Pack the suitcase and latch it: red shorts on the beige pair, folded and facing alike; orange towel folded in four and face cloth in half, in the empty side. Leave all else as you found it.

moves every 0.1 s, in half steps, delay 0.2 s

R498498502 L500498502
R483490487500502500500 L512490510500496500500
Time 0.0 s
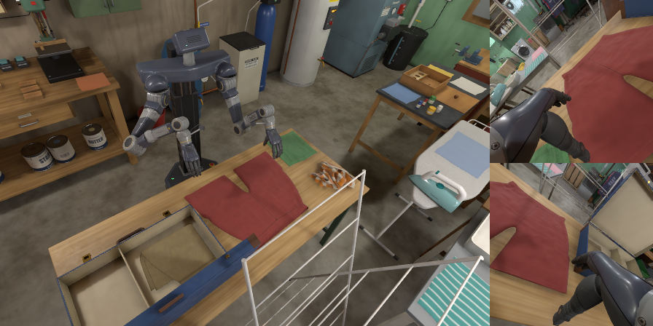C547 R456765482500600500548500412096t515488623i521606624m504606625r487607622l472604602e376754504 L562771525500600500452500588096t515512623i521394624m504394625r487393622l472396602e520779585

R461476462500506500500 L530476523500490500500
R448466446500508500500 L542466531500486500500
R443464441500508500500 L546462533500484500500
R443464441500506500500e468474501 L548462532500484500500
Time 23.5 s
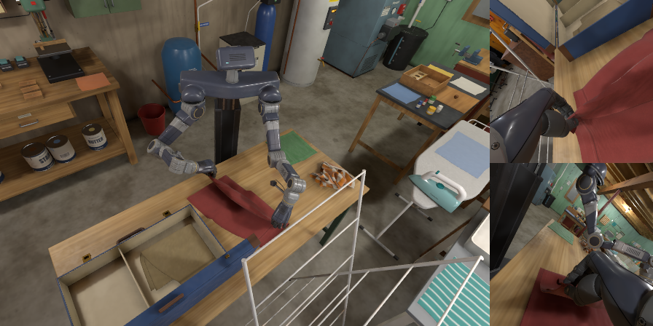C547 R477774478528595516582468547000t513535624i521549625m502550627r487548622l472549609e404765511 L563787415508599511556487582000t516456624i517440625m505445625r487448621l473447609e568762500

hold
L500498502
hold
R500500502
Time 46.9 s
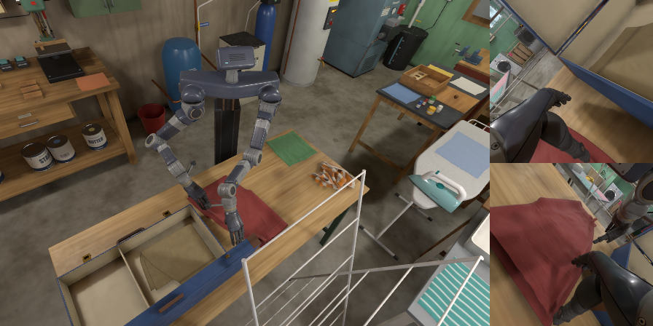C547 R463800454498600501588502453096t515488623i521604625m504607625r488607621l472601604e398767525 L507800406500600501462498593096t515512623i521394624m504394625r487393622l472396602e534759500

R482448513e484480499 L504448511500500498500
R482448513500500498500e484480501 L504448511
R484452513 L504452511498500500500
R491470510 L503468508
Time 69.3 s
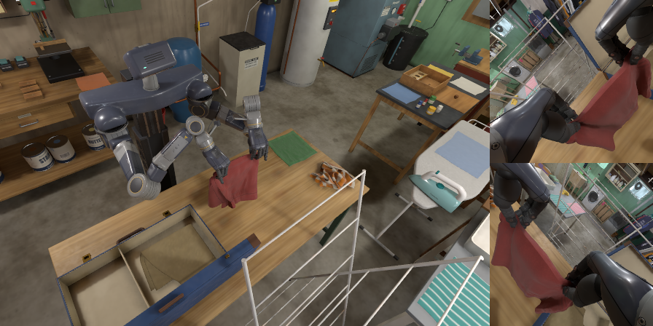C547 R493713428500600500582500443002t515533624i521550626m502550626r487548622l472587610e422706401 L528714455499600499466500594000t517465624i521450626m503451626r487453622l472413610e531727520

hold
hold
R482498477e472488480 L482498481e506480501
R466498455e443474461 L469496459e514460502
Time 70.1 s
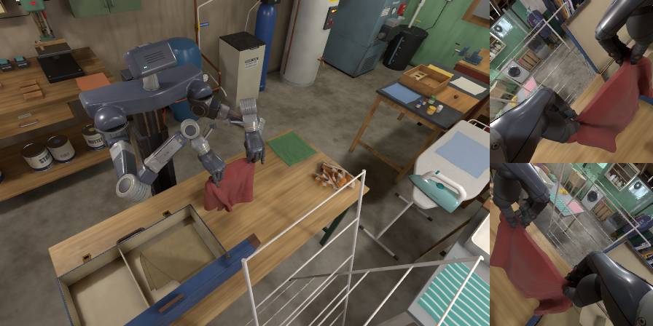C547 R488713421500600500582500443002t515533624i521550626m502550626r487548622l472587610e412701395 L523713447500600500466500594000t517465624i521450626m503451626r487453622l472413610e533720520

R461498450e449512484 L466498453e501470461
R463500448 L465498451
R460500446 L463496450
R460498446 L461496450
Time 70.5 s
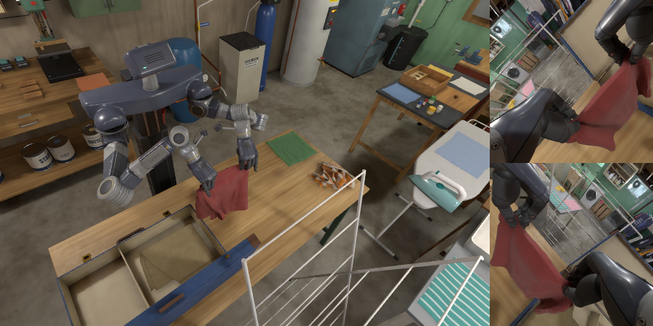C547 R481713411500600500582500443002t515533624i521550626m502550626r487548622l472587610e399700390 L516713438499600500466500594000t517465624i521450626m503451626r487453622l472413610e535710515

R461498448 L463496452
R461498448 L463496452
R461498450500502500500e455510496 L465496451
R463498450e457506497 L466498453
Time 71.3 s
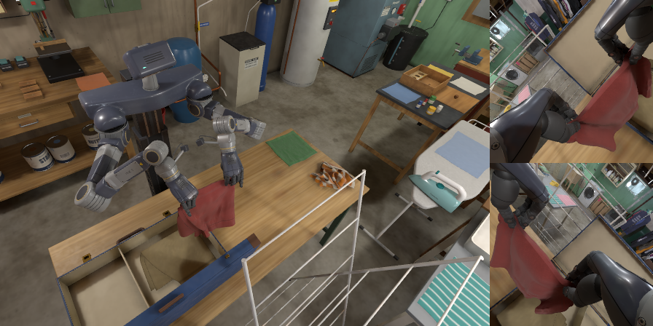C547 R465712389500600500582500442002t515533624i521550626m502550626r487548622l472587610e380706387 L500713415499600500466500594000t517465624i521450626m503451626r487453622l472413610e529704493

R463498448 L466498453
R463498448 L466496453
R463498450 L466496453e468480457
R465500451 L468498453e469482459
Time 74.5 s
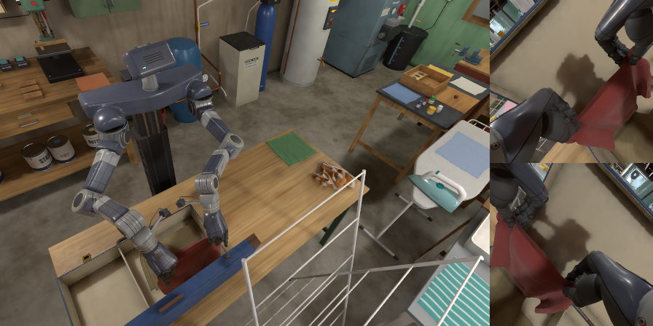C547 R453739338500600500581500442002t515533624i521550626m502550626r487548622l472587610e372720390 L488739364500600500465500594000t517465624i521450626m503451626r487453622l472413610e502706463

hold
hold
L503498506
hold
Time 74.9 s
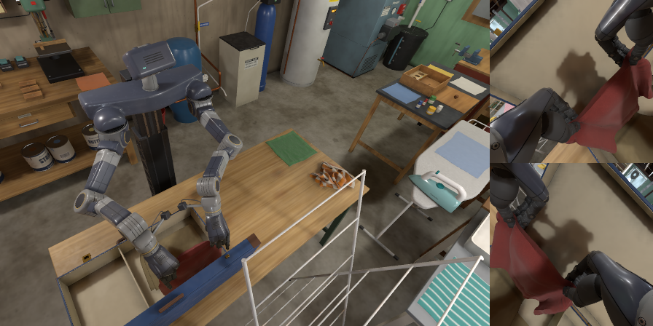C547 R454740336500600500581500442002t515533624i521550626m502550626r487548622l472587610e374720390 L489740362500600500466500594000t517465624i521450626m503451626r487453622l472413610e501706462

hold
hold
hold
hold
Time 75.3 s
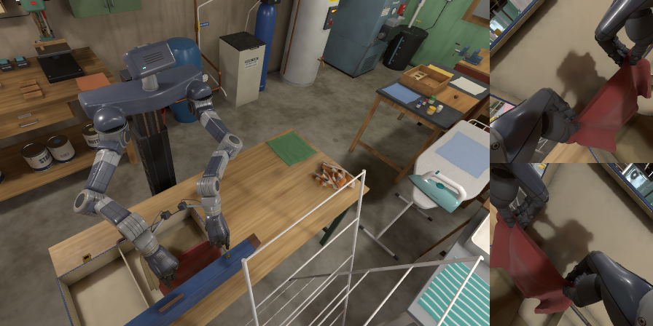C547 R454740336500600500581500442002t515533624i521550626m502550626r487548622l472587610e374720390 L489740362500600500466500594000t517465624i521450626m503451626r487453622l472413610e501706462

hold
hold
hold
hold
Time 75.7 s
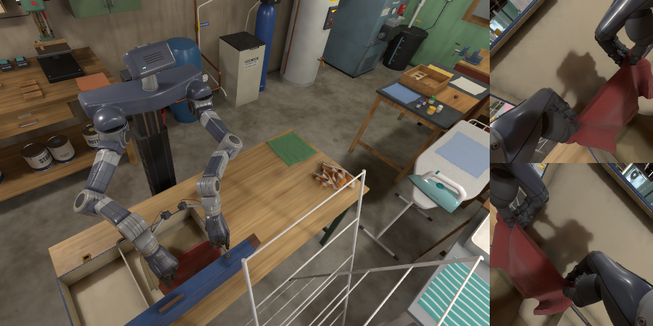C547 R454740336500600500581500442002t515533624i521550626m502550626r487548622l472587610e374720390 L489740362500600500466500594000t517465624i521450626m503451626r487453622l472413610e501706462

hold
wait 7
R500508502 L505508505
R502518502 L505520505
R502524502 L505526503
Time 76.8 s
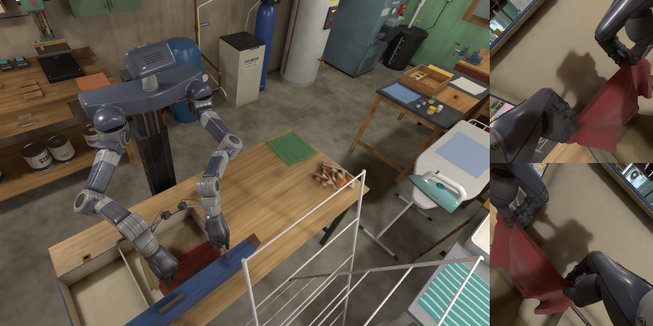C547 R454740336500600500581500442002t515533624i521550626m502550626r487548622l472587610e374720390 L489740362500600500466500594000t517465624i521450626m503451626r487453622l472413610e501706462

R502526502 L507526503
R502526500 L507526503
R502524500 L505526503
R502524502 L505524503
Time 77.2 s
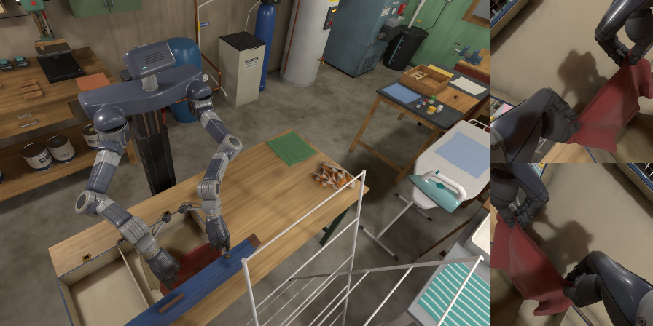C547 R455745336500600500581500442002t515533624i521550626m502550626r487548622l472587610e374723391 L490745362500600500465500594000t517465624i521449626m503451626r487453622l472413610e501709463

R499524504 L503522506
R492516514 L496516515
R484506523500500498500e479512508 L488508524498500498500e516508511
R480502528498500498500e473512509 L485502531
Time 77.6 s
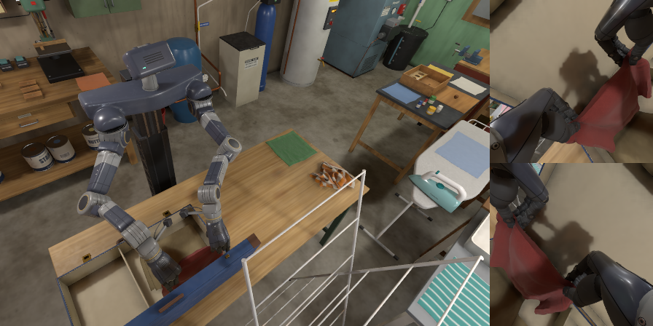C547 R455751335500600500581500442002t515533624i521550626m502550626r487548622l472587610e374726392 L490751362500600500465500594000t517465624i521449626m503451626r487453622l472413610e500712463

R480502528498500498500 L483502531
R480502528 L483504531498500498500
R480502528500500498500 L483502529
R480502528498500498500 L483504529
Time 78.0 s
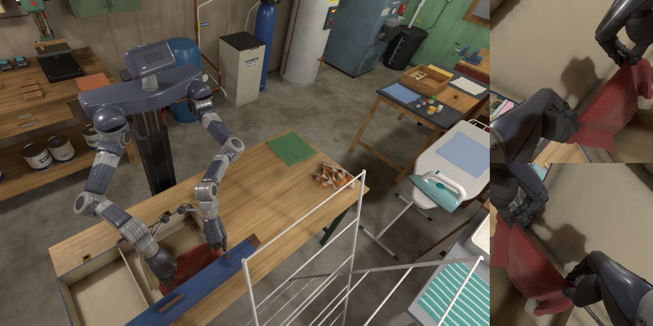C547 R452752340502600499581498442002t515533624i521550626m502550626r487548622l472587610e368729395 L486752367500600498466502594000t517465624i521449626m503451626r487453622l472413610e504714466

R478502528498500498500 L483504529
R479504530 L483502531498500498500
R477504530500500498500 L481504532
R477504530 L481506532498500500500
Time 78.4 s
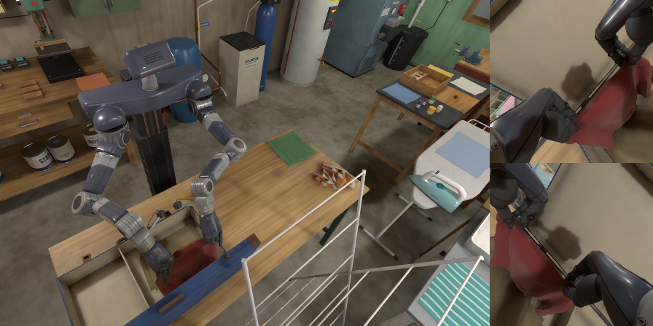C547 R447753345503600498581496442002t515533624i521550626m502550626r487548622l472587610e363734398 L482753372501600497466503594000t517465624i521449626m503451626r487453622l472413610e507717469

R479504530 L481504532498500500500
R479504530498500498500 L481506532498500498500e510506510
R477504530e475516519 L481506532
R477504530e477514518 L481504532
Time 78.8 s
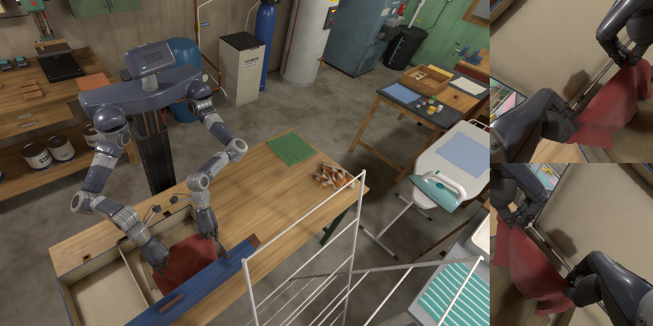C547 R443755351504600497581495442002t515533624i521550626m502550626r487548622l472587610e358739402 L478755378501600495466505594000t517465624i521449626m503451626r487453622l472413610e509721472

R478506528500500498500e481516521 L481504532498500498500
R480512528498500498500 L483512529
R480516528 L484518527
R482518525500500498500 L484520527498500500500
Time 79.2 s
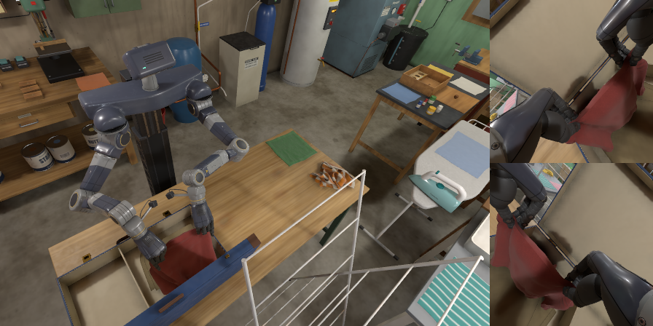C547 R438756357506600496581493442002t515533624i521550626m502550626r487548622l472587610e353743407 L473756384502600493466507594000t517465624i521449626m503451626r487453622l472413610e510722474

R482520525500500498500 L484520527
R482520525498500498500 L484520527498500498500
R480520526 L484520527
R480518526 L484520527
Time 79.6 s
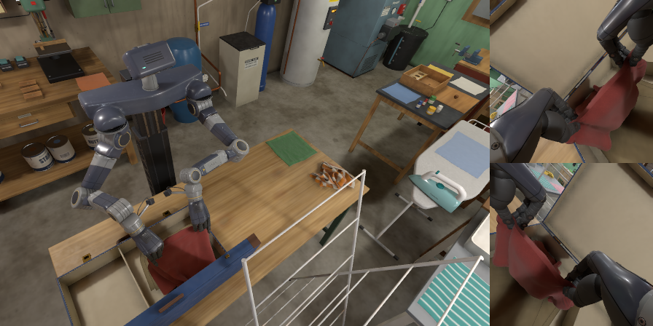C547 R435761362507600495581491442002t515533624i521550626m502550626r487548622l472587610e350749414 L469761389503600492466509594000t517465624i521449626m503451626r487453622l472413610e511727477

R482518523498500498500 L484522527498500498500
R483524521 L486524523e499512508
R485526521 L487526520
R487528518 L489528520
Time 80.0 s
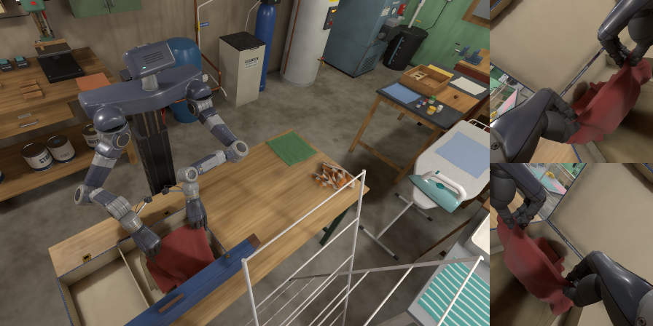C547 R431765367509599494581489442002t515533624i521550626m502550626r487548622l472587610e348754423 L466765394503599490466510593000t517465624i521449626m503451626r487453622l472413610e510731479

R487528518498500498500e497518539 L489530520498500498500
R485528519 L489528520
R485528519 L489528520
R487528518500500498500 L489528520498500500500
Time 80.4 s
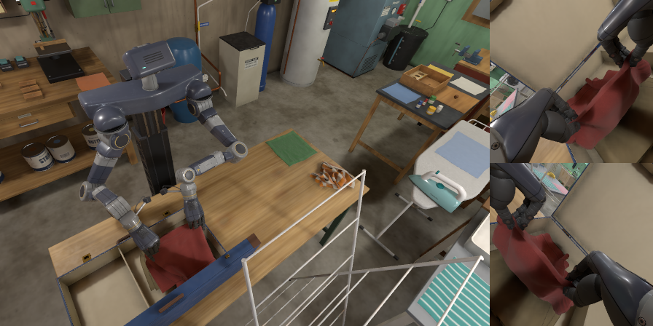C547 R428772371510599493581488442002t515533624i521550626m502550626r487548622l472587610e347759432 L463772398504599489466512593000t517465624i521449626m503451626r487453622l472413610e510734481

R487528518 L489530520
R487528518 L489530520498500498500e495514509
R487526517498500500500 L489526518e497510507
R492514512 L494516513
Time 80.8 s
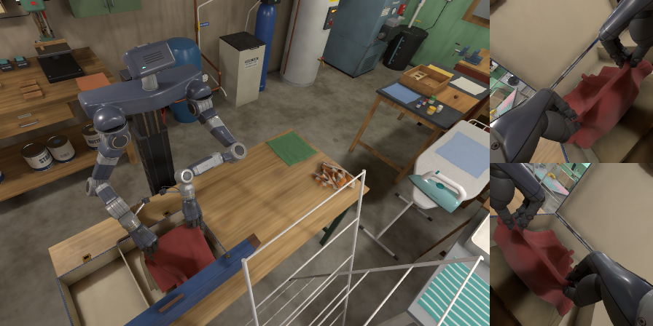C547 R425778375511599493581487442002t515533624i521550626m502550626r487548622l472587610e349764442 L460778401504599488466513593000t517465624i521449626m503451626r487453622l472413610e509739484

hold
R498500502
hold
hold
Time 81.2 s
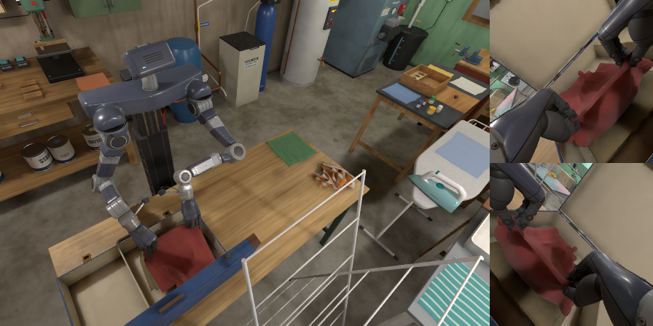C547 R424782377511599492581486442002t515533624i521550626m502550626r487548622l472587610e350766449 L458782404505599487466514593000t517465624i521449626m503451626r487453622l472413610e508740485

hold
R493504507 L497506509
R490512512 L492514514
R489516516 L491518516
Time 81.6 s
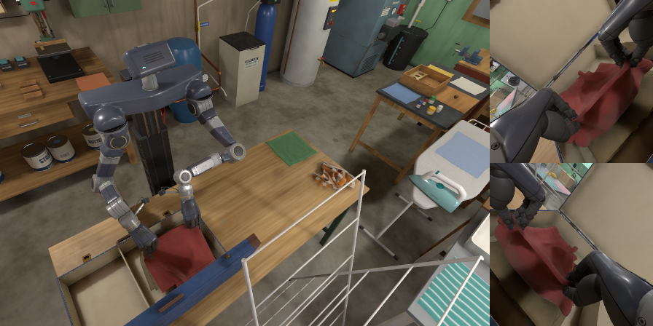C547 R423782377511599492581487442002t515533624i521550626m502550626r487548622l472587610e350766449 L458782404505599487466514593000t517465624i521449626m503451626r487453622l472413610e508740485

R490514514e496502525 L491518518
R493512509498500498500e435470487 L493516517
R490516514e383434457 L493516515
R483522519e403436466 L488518514
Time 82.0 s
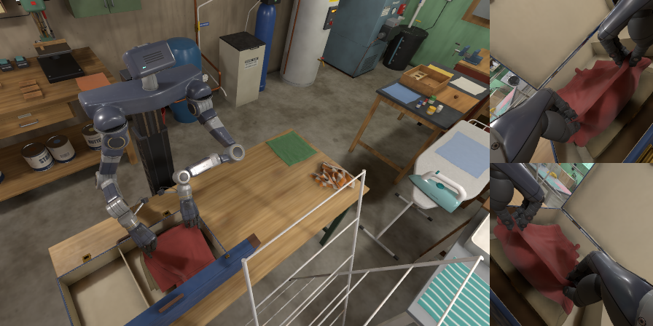C547 R422786380511599492580486442002t515533624i521550626m502550626r487548622l472587610e352767455 L456786407505599487466514593000t517465624i521449626m503451626r487453622l472413610e507743487

R485520517502500500500e445458487 L490518514
R490520514e468472491 L494520515
R494522511e472474489 L496524513
R493522509e476476488 L495524509
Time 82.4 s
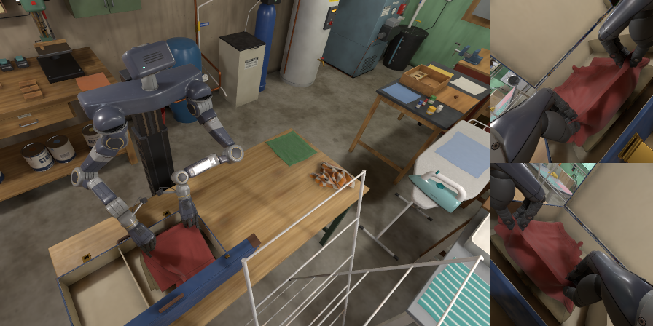C547 R419790382512599492581486443002t515533624i521551626m502550626r487548622l472587610e333756449 L454790409505599487466514593000t517465624i521449626m503451626r487453622l472413610e506745488

R493522507e480478489 L495522509
R493522507e484480491 L495524509
R493522507e486482490 L497522509
Re493490493 L499512506
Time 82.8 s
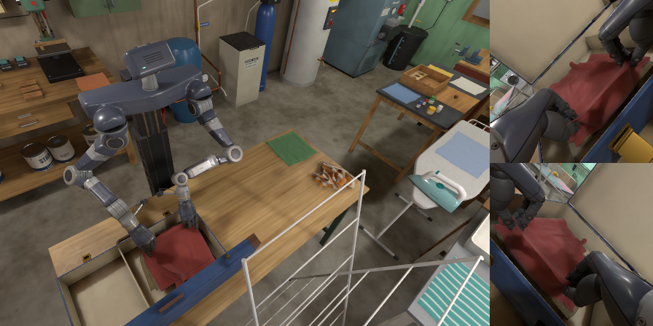C547 R418795384512599492581486443002t515533624i521551626m502550626r487548621l472587610e328751448 L453795411505599487466514593000t517465624i521449626m503451626r487453622l472413610e505747490

R498504502
L501502504
hold
Rt505539481 Lt503462481
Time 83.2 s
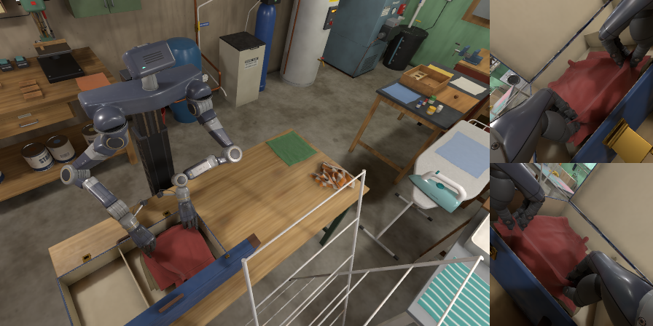C547 R418798385512599492581486443002t515533624i521551626m502550626r487548621l472587610e326749447 L453798411505599487466514593000t517465624i521449626m503451626r487453622l472413610e505748490

Rt503529488i499486494m502495496r500505501l501498500 Lt501473488i499512494m502505496r500495500l501502500
Rt501507497i500506499m501510499r498516501l501492500 Lt499495497i500494499m501488500r499487501l501510501
Rt499491500i499518501m501519500r499519501l501490500 Lt498512500i499481499m501481499r500478501l502512500
Rt498487500i496522499m501520500r500517500l501490499 Lt497516500i499481499r500482501l501507499
R501498504t498483501i497519498m502515500r501508499l500496499 Lt498519501i498482499m500485499r500490500l500502497
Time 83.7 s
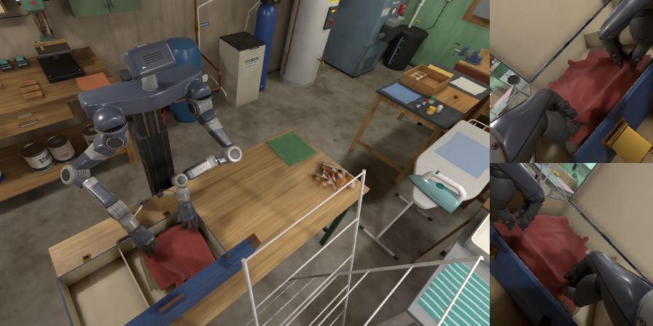C547 R417798384512599492581486442003t516534624i525552626m502553626r487553622l472583611e326749447 L453798411505599487466514593002t518463624i523446626m504447626r487449621l472418611e505748490

Rt500492501i499508499m501506500r501505499l500499499 Lt499508501i500493500m500493500r500493499
Rt500498500i500501500r501505500l500500499 Li500499500m500497500l499500499
Rt501502500r500504500 Lt500498500
Rt500502500
